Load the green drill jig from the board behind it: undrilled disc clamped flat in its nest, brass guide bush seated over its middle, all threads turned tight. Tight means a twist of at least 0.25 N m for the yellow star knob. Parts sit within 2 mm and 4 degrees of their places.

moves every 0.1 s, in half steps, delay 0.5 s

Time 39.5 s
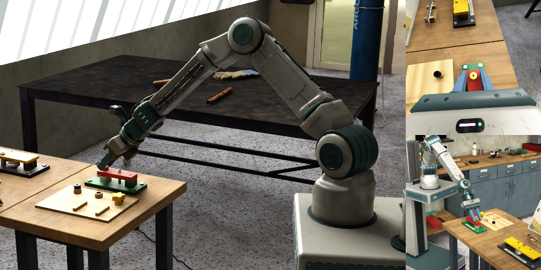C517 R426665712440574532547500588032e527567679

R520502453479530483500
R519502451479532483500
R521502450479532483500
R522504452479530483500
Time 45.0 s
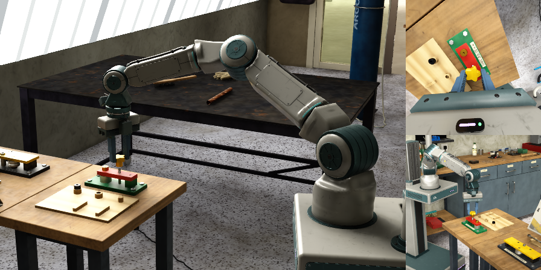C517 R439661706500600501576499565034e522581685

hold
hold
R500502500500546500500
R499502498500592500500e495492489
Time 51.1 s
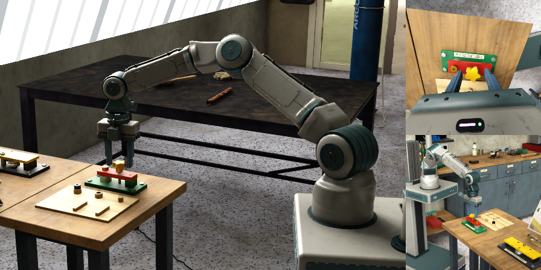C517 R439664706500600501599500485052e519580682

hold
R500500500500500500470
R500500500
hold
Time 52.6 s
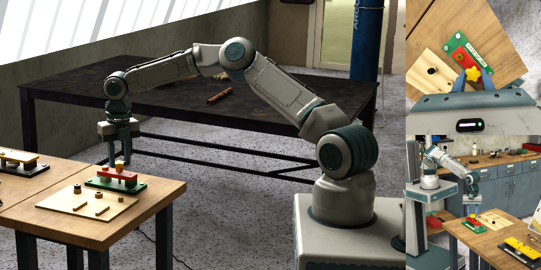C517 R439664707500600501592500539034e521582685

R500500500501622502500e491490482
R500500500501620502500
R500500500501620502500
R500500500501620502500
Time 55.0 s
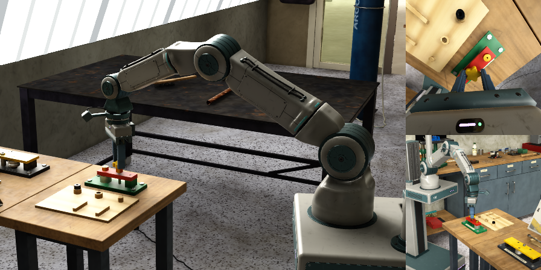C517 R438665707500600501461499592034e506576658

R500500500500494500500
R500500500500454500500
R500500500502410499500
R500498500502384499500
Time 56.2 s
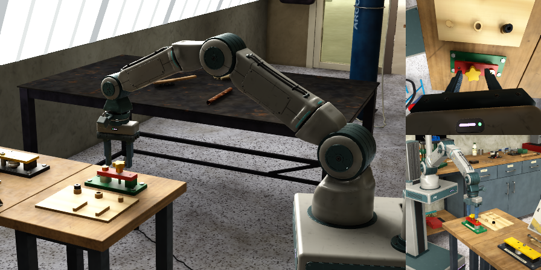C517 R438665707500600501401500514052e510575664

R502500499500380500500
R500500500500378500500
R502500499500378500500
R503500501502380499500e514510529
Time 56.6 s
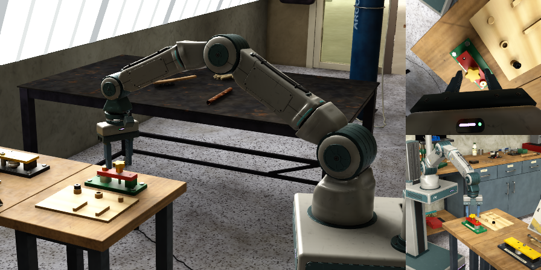C517 R438665706500600501423501436052e512576668

R502502499502380499500
R500500500499380498500
R500498500499380498500
R501500502500380500500
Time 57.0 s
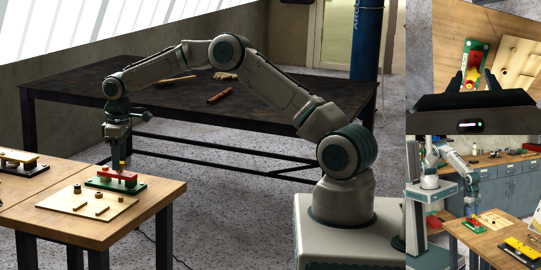C517 R438665706500600501486501401052e515576673

R501502502500380500500
R501500502500380500500
R500500500500380500500
R500500500500380500500
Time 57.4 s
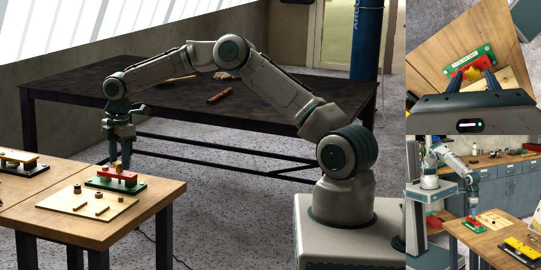C517 R439665706500600501571500430052e518578678

R500500500500386500500e509518524
R499498503500426500500
R501500502500468500500
hold
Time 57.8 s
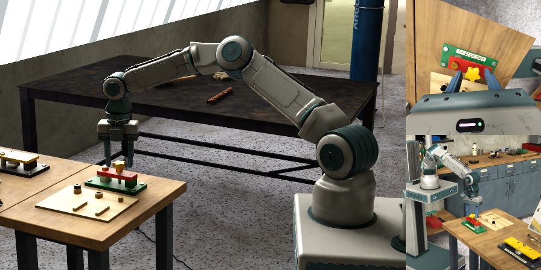C517 R439665706500600501600500495052e519581683

R499500498500500500470
hold
hold
hold
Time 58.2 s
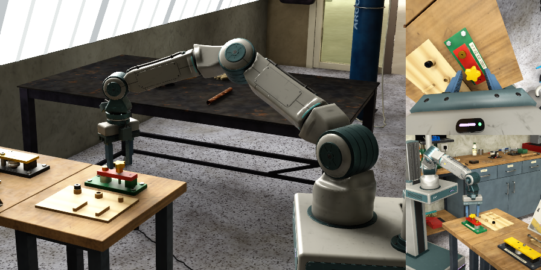C517 R439665707500600501577499564052e521584687

hold
hold
R502500499500546500500
R502500499501594502500
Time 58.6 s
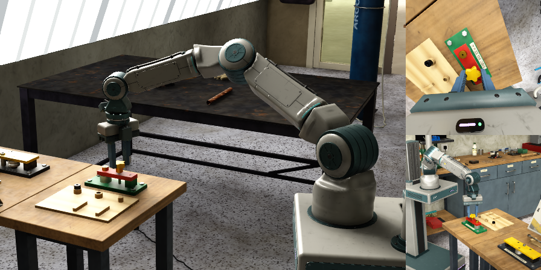C517 R439665707500600501576499565034e521584687

R502500499501620502500
R501500497500620500500
R501500497500620500500
R499500498500620500500
R499500498500620500500e493490481
R499500498501622502500
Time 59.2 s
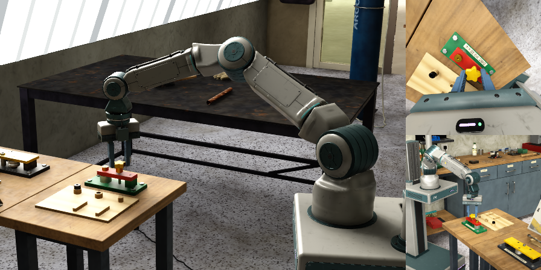C517 R439665707500600501595500530034e521582685

R500500500501622502500
R500500500501620502500
R500500500501620502500
R498500501501620502500
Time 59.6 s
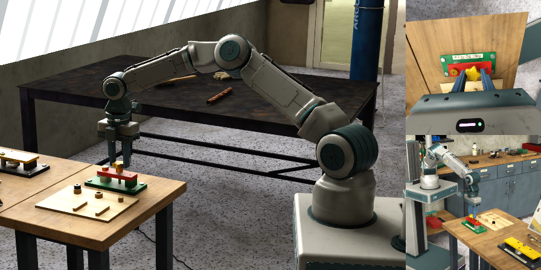C517 R439665706500600501591500459034e518579680

R498500501501622502500
R498500501501622502500
R498500501501620502500
R498500501500620500500e491498480
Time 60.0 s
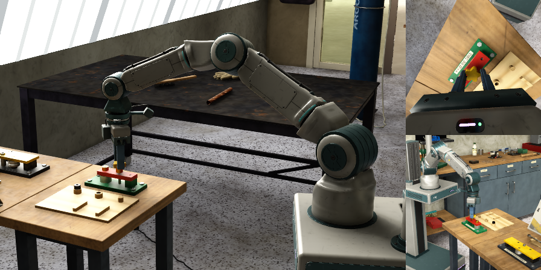C517 R439665706500600501530501405034e516577676

R499500503500620500500
R501500502501620502500
R501500502501620502500
R501500502500622500500
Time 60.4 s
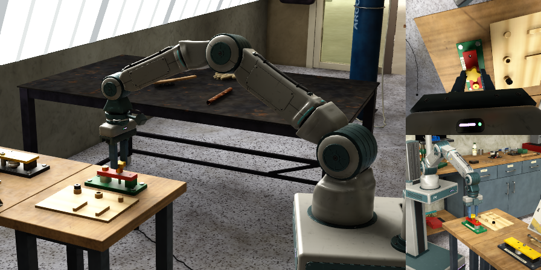C517 R438665706500600501440501420034e513576671

R501500502500622500500
R501500502500620500500
R501500502500620500500
R501500502500614500500
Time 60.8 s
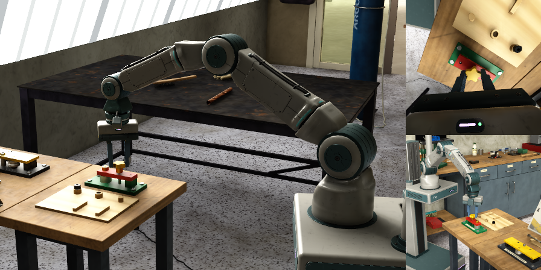C517 R438665706500600501401500490034e511576667

R501500502500574500500
R501500502500530500500
hold
hold
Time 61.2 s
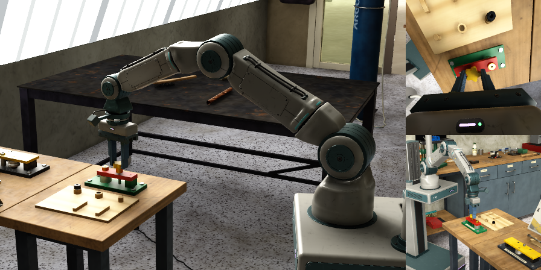C517 R438665706500600501426500567034e508576661

R500500500500500500518
hold
hold
hold
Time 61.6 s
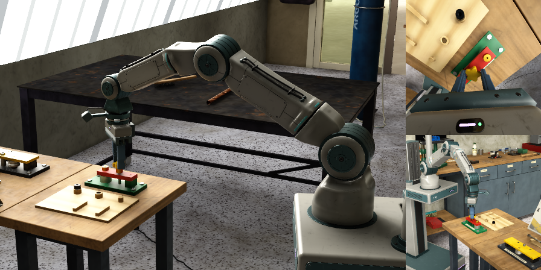C517 R438665707500600501461499592034e506576658

R500500500500492500500
R500500500500454500500
R500500500502410499500e513496523
R500498500502386499500
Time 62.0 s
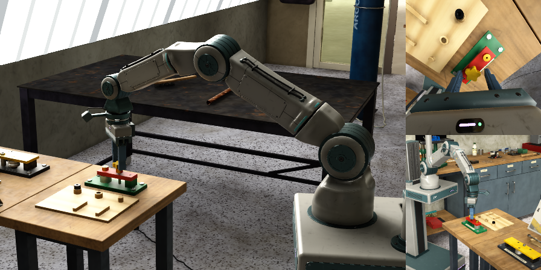C517 R438665707500600501461499592052e506576658

R499498498500380500500
R499500498500380500500
R499500498500380500500
R502500499500380500500
R501500497499378498500
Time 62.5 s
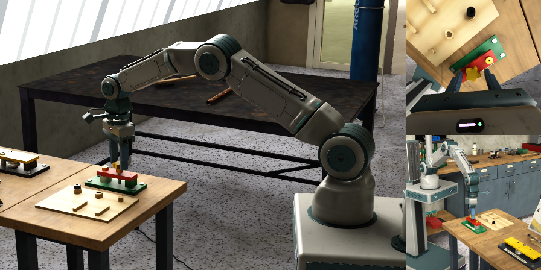C517 R438665707500600501436499577052e507576660

R502500499499378498500
R500500500500380500500
R500500500500380500500
R502500499500380500500
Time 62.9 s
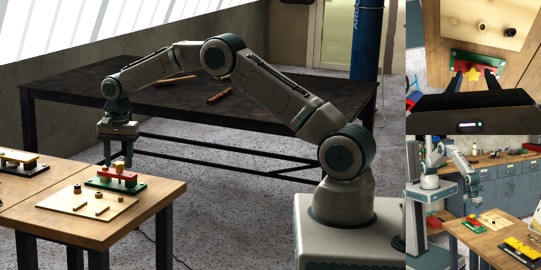C517 R438665706500600501400500504052e510575665

R502500499502380499500e515506528
R502500499500380500500
R502500499500380500500
R503500501499380498500
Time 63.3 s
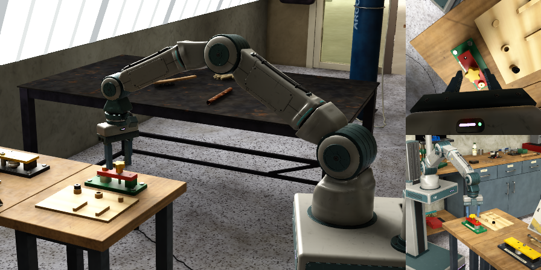C517 R438665706500600501430501428052e513576670

R502500499502380499500
R500500500500380500500
R500500500500380500500
R501500502500380500500
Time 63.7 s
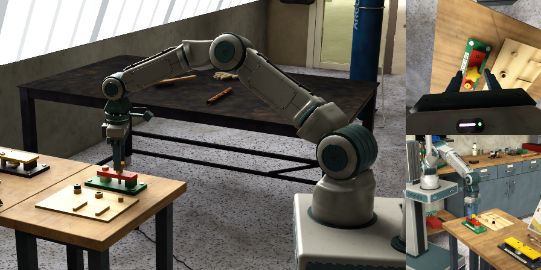C517 R439665706500600501506501400052e516577675

R501500502502378499500
R501500502502378499500
R498500501500380500500e510520526
R500500500499388498500
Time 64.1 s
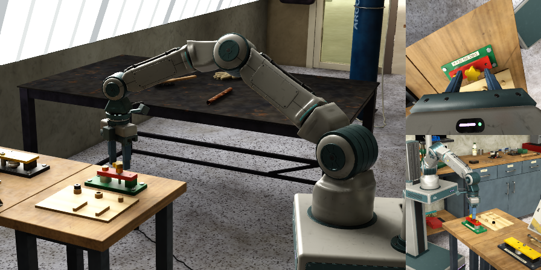C517 R439665706500600501578501438052e518579679

R501500502500426500500
hold
hold
R500500500500500500470
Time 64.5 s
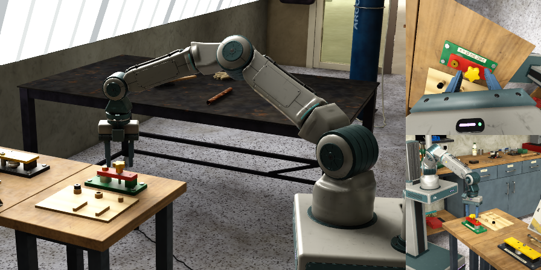C517 R439665706500600502599500517052e520581683

hold
hold
hold
hold
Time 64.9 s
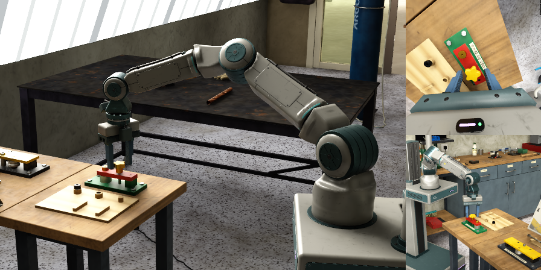C517 R439665707500600501576499564052e522584687

hold
R500500500500546500500
R502500499500594500500
R501500497500620500500
R501500497500620500500
R499500498498620501500
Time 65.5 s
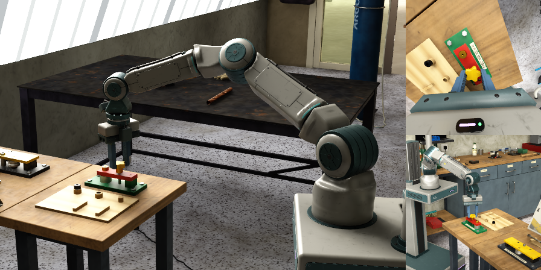C517 R439665707500600501576499565035e521584687

R499500498498620501500e492490484
R500500500501620502500
R500500500501622502500
R500500500501622502500
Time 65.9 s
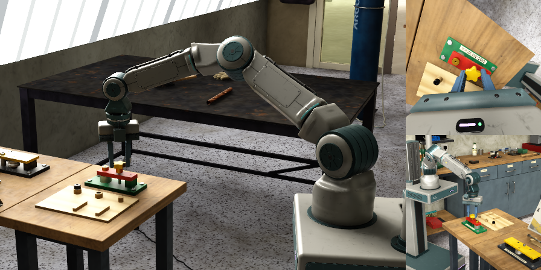C517 R439665706500600501600500509035e520581684

R500500500501620502500
R500500500501620502500
R500500500501622502500
R500500500501622502500e491492480
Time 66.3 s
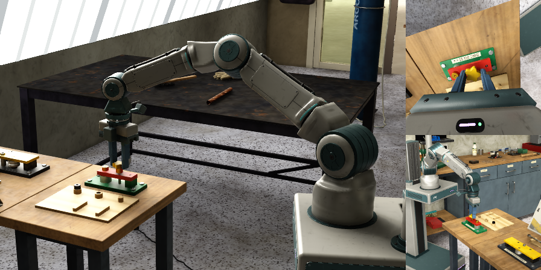C517 R439665706500600501574500433035e518579680

R500500500500620500500
R500500500500620500500
R500500500500620500500
R501500502500620500500
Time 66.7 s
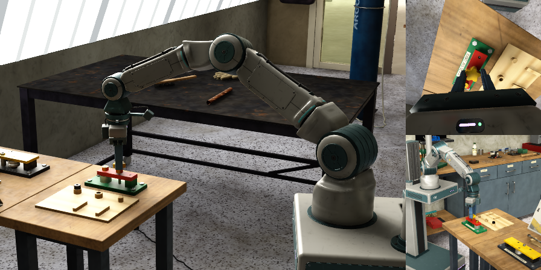C517 R438665706500600501499501400035e515577675

R501500502500620500500
R501500502500622500500
R501500502501622502500
R501500502501620502500
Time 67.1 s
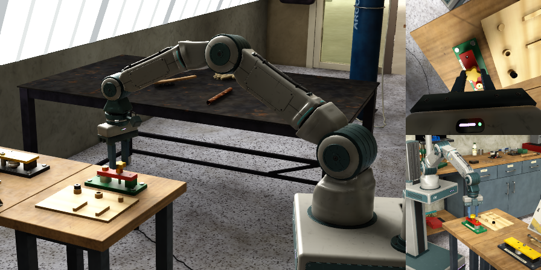C517 R438665706500600501425501434035e513576670

R501500502500620500500
R501500502501620502500e491500480
R501500502501614502500
R501498502500574500500
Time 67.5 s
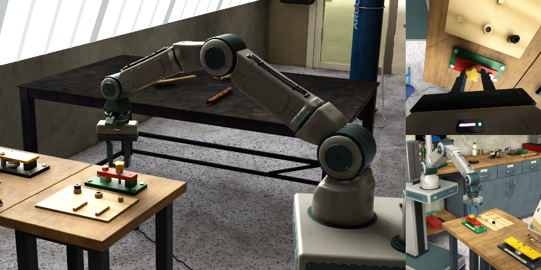C517 R438665706500600501401500511035e510576665

R501498502500532500500
hold
hold
R500498500500498500517
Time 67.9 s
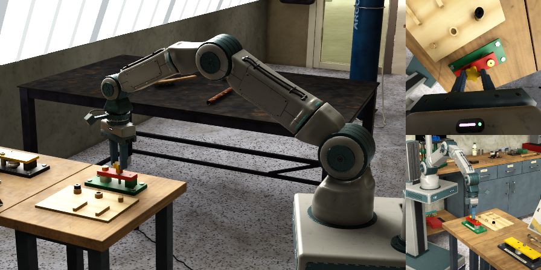C517 R438665707500600501433500574035e508576660

hold
hold
hold
R500502500500492500500
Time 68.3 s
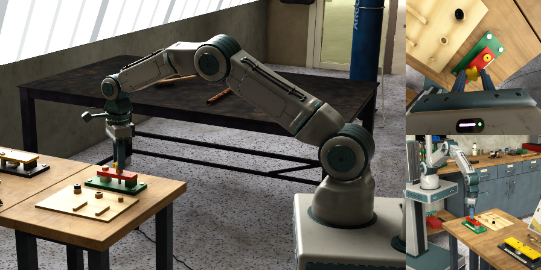C517 R438665707500600501462499592035e507576659

R500502500500454500500
R500500500500412500500
R499500498502386499500
R499500498502380499500
R499500498500378500500
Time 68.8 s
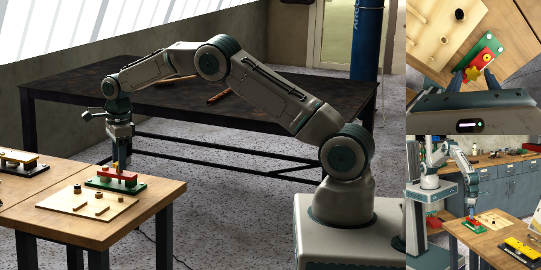C517 R438665707500600501461499592052e507576659

R500498500500380500500
R502498499500380500500
R501500497500380500500
R502500499499380498500e515504533
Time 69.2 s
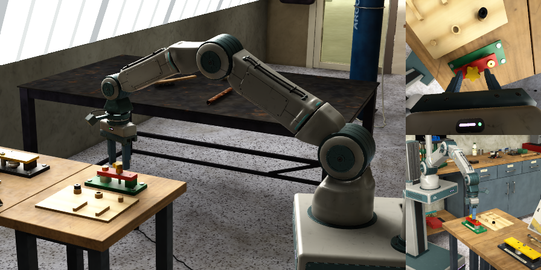C517 R438665707500600501422499562052e508576662

R502500499499380498500
R500500500500378500500
R501500497500378500500
R502500499502380499500
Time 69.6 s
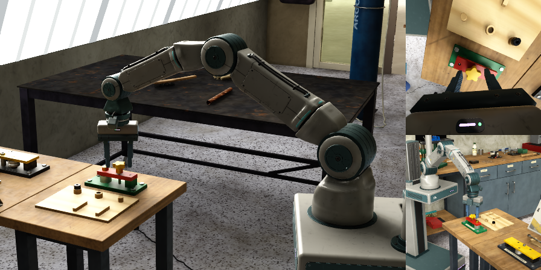C517 R438665706500600501401500483052e511575666

R502502499502380499500
R502502499500380500500
R500500500499380498500
R501498502499380498500
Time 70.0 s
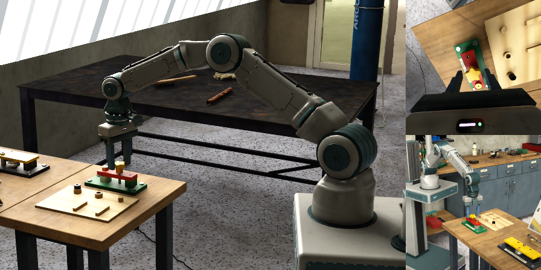C517 R438665706500600501447501415052e514576672

R500500500500380500500
R503500501500380500500e514514529
R502500499500380500500
R501500502500380500500
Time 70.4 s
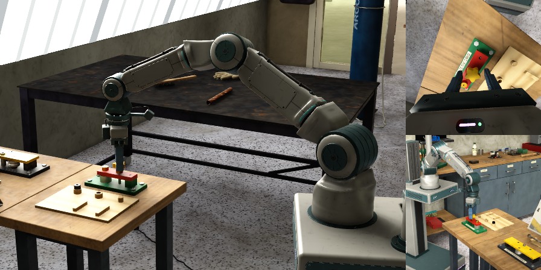C517 R439665706500600501527501404052e516577676

R498500501500380500500
R498500501500378500500
R499500503500386500500
R501500502500426500500
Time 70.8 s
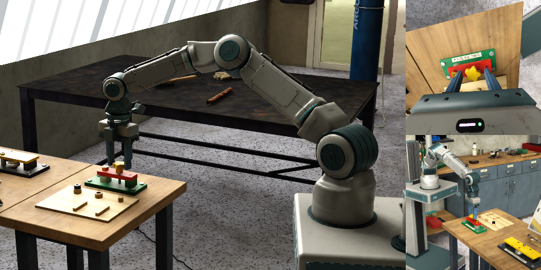C517 R439665706500600501589500455052e519579681

R502500499500470500500
hold
R500500500500500500470
hold
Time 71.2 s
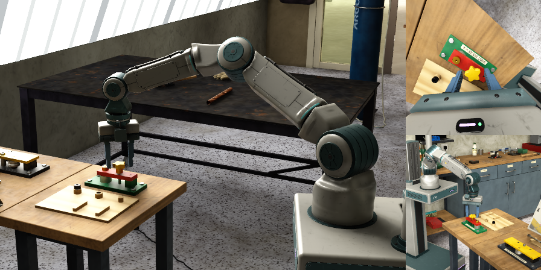C517 R439665706500600501596500526052e521583685

hold
hold
hold
hold
